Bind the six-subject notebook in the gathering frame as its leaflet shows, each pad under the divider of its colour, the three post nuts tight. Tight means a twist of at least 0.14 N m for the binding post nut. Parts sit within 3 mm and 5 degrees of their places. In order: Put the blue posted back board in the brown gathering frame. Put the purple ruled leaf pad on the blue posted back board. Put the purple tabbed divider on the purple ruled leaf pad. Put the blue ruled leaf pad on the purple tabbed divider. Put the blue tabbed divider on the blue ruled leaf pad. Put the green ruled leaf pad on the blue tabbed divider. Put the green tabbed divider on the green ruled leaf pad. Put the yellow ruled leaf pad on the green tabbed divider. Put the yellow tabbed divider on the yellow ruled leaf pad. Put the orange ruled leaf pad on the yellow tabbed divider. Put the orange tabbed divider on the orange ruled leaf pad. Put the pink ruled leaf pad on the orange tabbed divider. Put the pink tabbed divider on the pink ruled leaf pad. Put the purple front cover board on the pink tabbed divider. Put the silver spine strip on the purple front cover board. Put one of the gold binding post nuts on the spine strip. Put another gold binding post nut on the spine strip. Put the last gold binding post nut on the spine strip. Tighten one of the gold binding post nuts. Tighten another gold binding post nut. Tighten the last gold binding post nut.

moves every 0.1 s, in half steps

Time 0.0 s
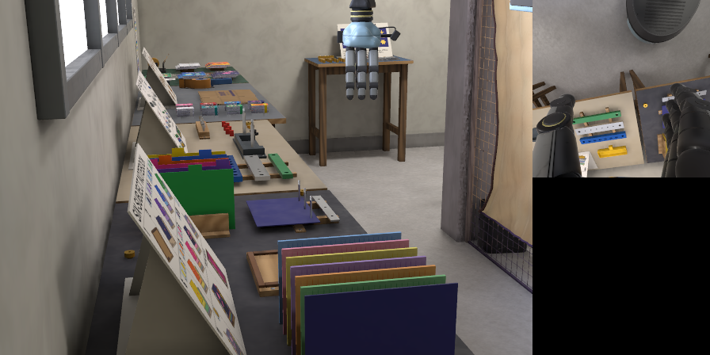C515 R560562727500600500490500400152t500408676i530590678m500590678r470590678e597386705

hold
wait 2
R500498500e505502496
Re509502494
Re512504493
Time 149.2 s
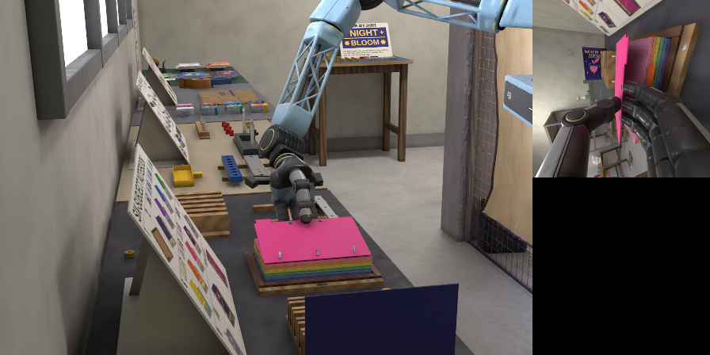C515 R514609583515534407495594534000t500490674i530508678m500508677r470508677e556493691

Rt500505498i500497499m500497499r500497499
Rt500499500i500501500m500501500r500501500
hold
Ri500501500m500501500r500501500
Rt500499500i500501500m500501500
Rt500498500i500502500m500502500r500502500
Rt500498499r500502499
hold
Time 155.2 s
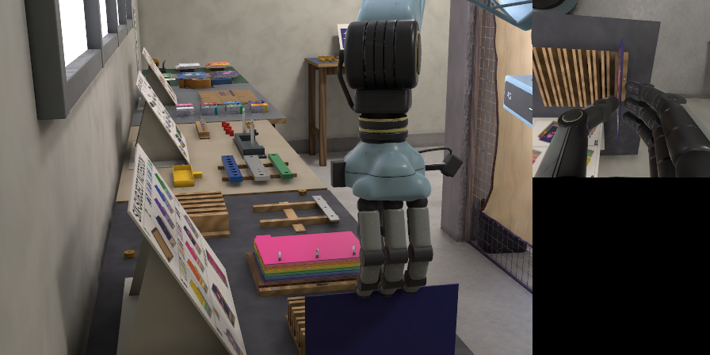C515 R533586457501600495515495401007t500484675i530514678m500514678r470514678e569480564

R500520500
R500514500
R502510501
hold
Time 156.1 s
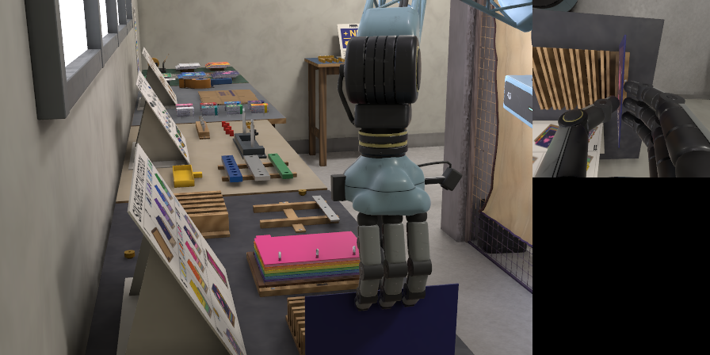C515 R533591457501600495515495401005t500485675i530513678m500513678r470513678e568482563

Rt500504500i500495500m500495500r500496500
R500488500t500502499i500498499m500498499r500499499
R500468500t500510495i500495497m500495497r500495497
R500436500t500518491i500491496m500491496r500492496
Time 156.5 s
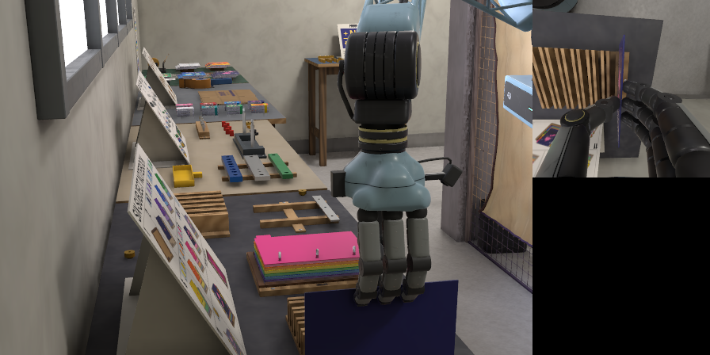C515 R533588457501600495515495401000t500487675i530509678m500509678r470510677e569481563

R501408498t500520490i500490495m500490495r500490496
R501394498498504499500i500490496m500490496
R502398501496514499500
R498420518488530497500i500490496
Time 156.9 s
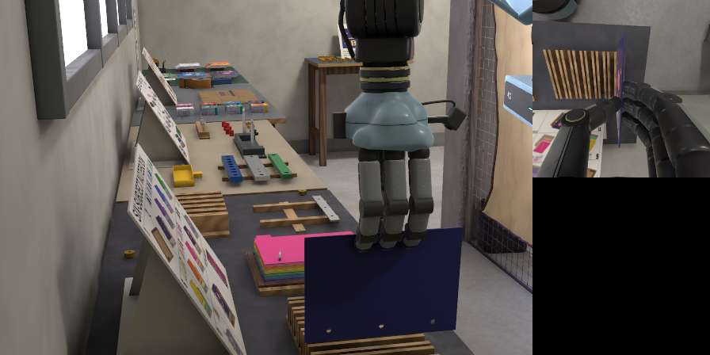C515 R533569457500600493511493401000t500489675i530509678m500509677r470509677e572471566

R496450538481550492500
R492474562475562488500e481430603
R489488577472568484500e484428617
R489494591472568481500e489430623
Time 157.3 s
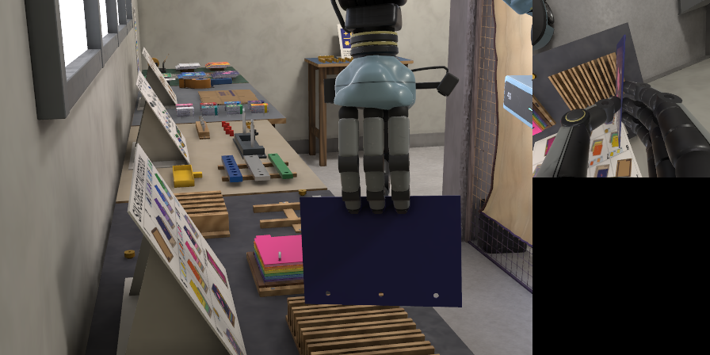C515 R532562465501598480477480405000t500489675i530509678m500509677r470509677e570456585

R488496600472566476500e494436624
R488500608473564472500e496444623
R484502612474562470500e500452618
R485506615475562469500e503462613
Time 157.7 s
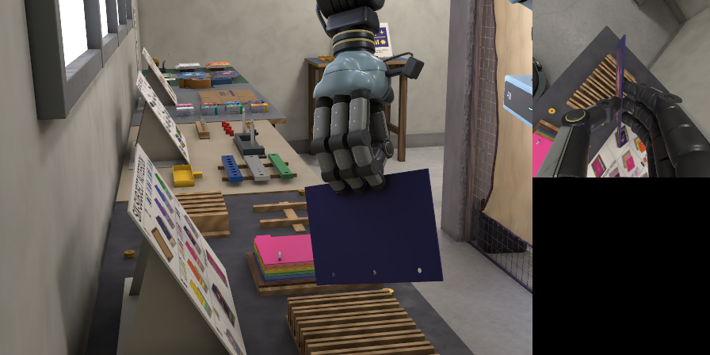C515 R529561488502591458429472435000t500489675i530509678m500509677r470509677e570443608

R482510619476560464500e505470610
R482514623477558463500e505478607
R480514622478554461500e501488605
R482516619479552459500e498498603
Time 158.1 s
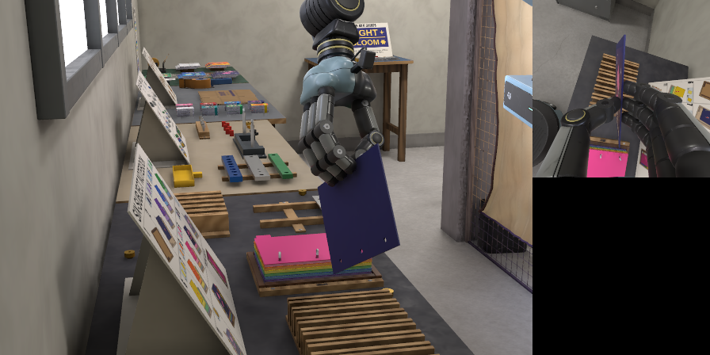C515 R526563508503583445406483469000t500489675i530509678m500509677r470509677e572438630

R481518617479550457500e497506597
R481522617480548455500e496510591
R480526622479546452500e495518589
R478530625479546449500e489532599
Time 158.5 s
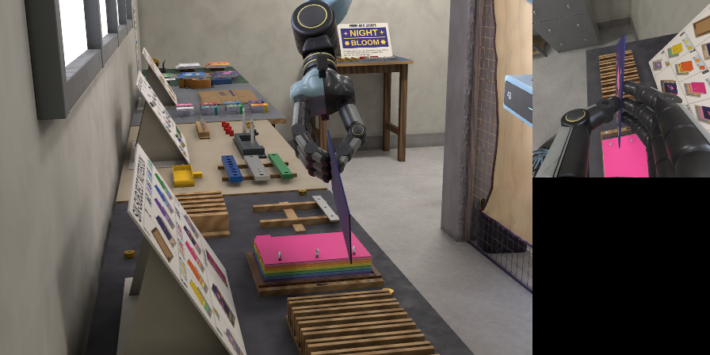C515 R523567532504573432401511505000t500489675i530509678m500509677r470509677e572439649

R478536625478544444500e483548607
R478540625479542442500
R480546619478538439500
R481548613479536438500
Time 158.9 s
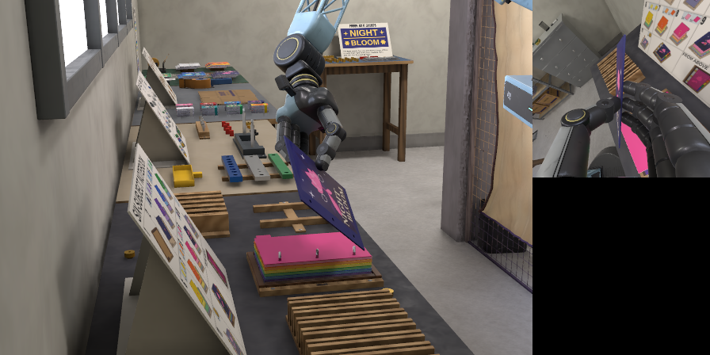C515 R518575561508558419422555532000t500489675i530509678m500509677r470509677e568449670

R481558606481532436500
R482566594482528437500
R486572575483524440500
R489574555485520444500
